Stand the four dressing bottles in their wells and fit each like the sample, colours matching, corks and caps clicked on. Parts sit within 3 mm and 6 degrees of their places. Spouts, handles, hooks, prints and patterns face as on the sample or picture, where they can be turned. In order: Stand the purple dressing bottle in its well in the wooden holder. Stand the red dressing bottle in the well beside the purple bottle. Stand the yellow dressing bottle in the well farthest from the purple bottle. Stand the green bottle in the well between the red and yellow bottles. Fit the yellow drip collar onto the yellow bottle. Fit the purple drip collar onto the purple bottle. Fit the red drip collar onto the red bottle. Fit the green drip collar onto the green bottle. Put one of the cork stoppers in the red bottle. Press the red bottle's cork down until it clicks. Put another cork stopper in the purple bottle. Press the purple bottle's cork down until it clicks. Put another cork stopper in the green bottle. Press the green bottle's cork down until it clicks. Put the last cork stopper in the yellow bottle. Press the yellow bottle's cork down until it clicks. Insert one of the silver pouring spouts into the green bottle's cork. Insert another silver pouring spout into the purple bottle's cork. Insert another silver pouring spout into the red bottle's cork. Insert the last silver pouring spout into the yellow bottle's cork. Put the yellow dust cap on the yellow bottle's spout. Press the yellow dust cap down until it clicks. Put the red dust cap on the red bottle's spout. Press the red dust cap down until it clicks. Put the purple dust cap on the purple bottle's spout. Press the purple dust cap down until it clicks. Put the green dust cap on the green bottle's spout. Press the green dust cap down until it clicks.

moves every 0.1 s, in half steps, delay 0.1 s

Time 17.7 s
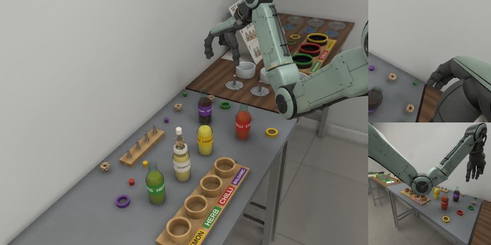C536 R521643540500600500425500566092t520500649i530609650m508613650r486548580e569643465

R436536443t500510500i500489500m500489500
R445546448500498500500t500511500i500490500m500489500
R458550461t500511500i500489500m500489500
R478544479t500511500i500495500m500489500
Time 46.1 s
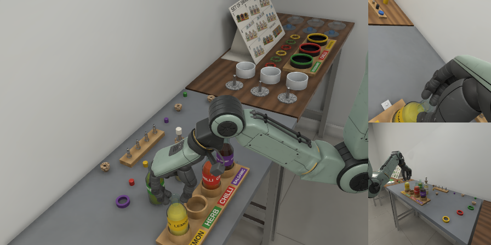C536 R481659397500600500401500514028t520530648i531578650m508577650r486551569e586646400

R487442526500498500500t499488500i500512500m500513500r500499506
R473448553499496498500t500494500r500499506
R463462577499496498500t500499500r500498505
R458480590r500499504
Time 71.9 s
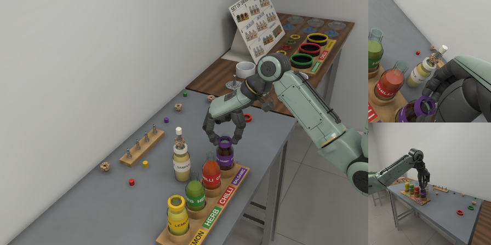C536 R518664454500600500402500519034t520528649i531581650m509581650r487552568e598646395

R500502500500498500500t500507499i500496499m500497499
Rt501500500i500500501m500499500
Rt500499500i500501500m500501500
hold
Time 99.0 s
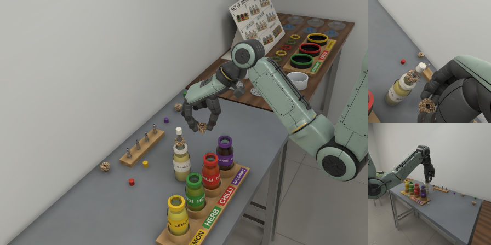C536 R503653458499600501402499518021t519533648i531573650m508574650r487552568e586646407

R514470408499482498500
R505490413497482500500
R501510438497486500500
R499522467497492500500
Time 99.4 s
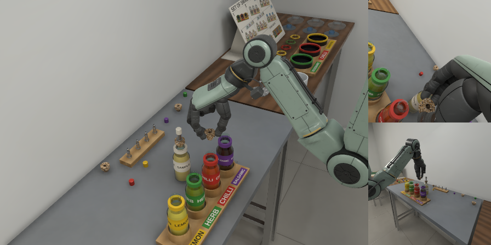C536 R506648441499600501400499507021t519533648i531573650m508574650r487552568e589646403

R498518487
hold
hold
hold
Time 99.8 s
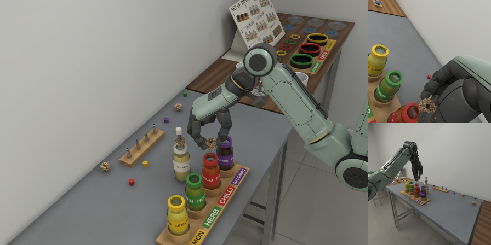C536 R506651436500600500400500503021t519533648i531573650m508574650r487552568e592646401

R498506494
R496514491
R497514492
R500510497
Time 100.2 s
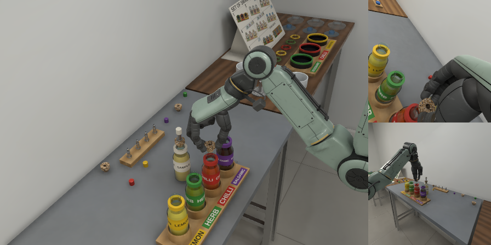C536 R505653435500600500400500503021t519533648i531573650m508574650r487552568e593646400

R500510500
R500512500
R500514500
R500514500
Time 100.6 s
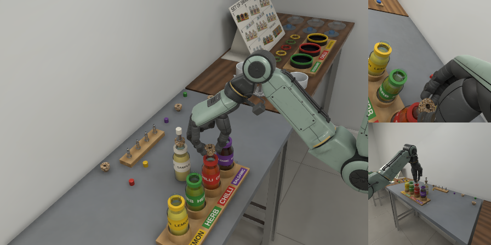C536 R505656435500600500400500503021t519533648i531573650m508574650r487552568e595646399

R500512500
R500510500
hold
hold
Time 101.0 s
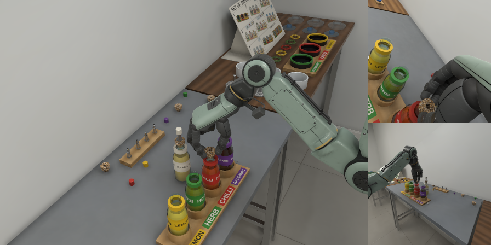C536 R505658435499600500400499503021t519533648i531573650m508574650r487552568e596646398

Rt501514497i498492498m500494498
R500504500t500505499i499497499m500498499
R500502500t500499500i500501500m500501500
hold
R500500500i500501500m500501500
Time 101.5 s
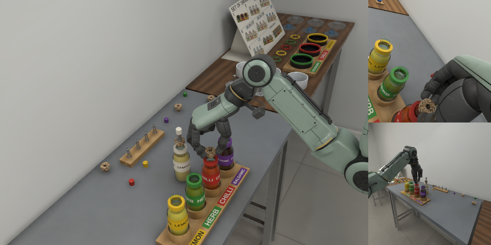C536 R505658435499600500400499503024t519532649i531574650m508575650r487552568e596646398

Rt500499500i500501500m500501500
R500498500t500497500i500503500m500503500
R500496500t500494500i500508500m500508500r500499503
R500490500t501493500i500510500m500509500r500499506
R500482500t501496500r500499506
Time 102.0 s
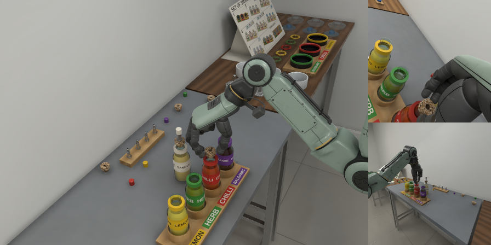C536 R505657435499600500400499503035t519527649i531580651m508581650r487551569e596646398

R497478500t501500500r500499506
R493478500t500502500r500498505
R481486501r500498505
R470496502i500500499
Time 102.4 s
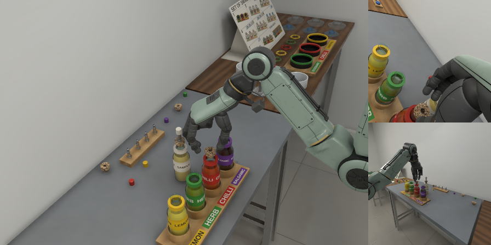C536 R504653435499600500400499503041t520526649i531586651m508586650r487549577e593646400

R468502503
R472504502
R487508502
R497510500
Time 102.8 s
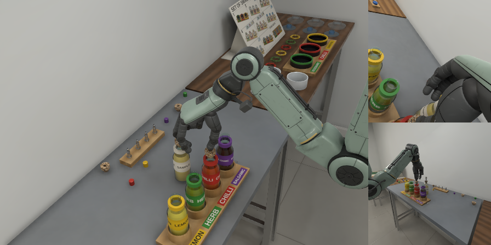C536 R498653435500600500400500503040t520526649i531586650m508586650r487548579e588646403

R502516499
R500524500
R500532500
R498538501500498500500
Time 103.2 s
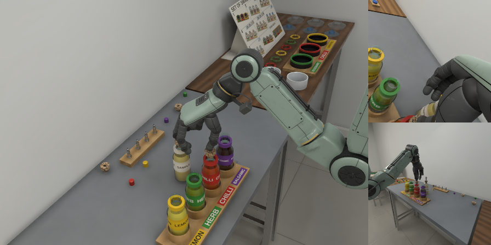C536 R498654435500600500400500503039t518527648i531586650m508586650r487548579e589646403

R498538501t502499501
hold
Rt503498502
Rt504498502
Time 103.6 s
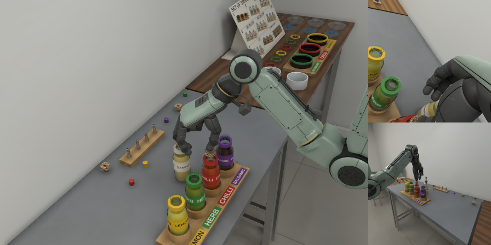C536 R498654435502600501400501503039t518527648i531586650m508586650r487548579e588646403

R500534503t504494502i500503500m500503500
R500522503t504490502i500507500m500507500
R500506503t504488502
R502486506t504487502
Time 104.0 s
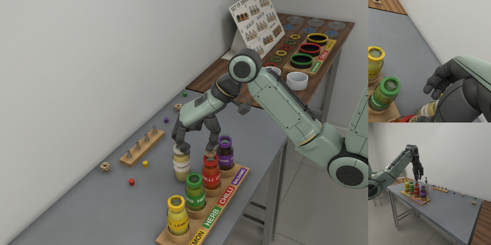C536 R498654435502600501400502503049t519523649i531592650m508592650r487548579e587646404

R509468513498502504500t503489501
R521460537500506503500t500498500
R529468563500508503500t498504499
R531484583500510503500t497505499
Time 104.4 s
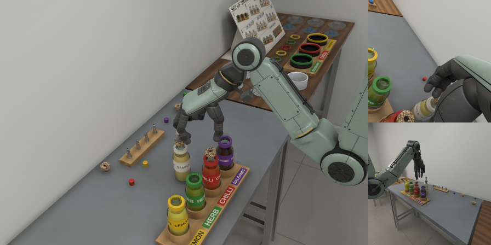C536 R501648441500600500400500506059t522514650i531593650m508593650r487548580e585646406

R531496593500512500500
R530504596500512497500
R529510597502512499500
R526516597502512499500
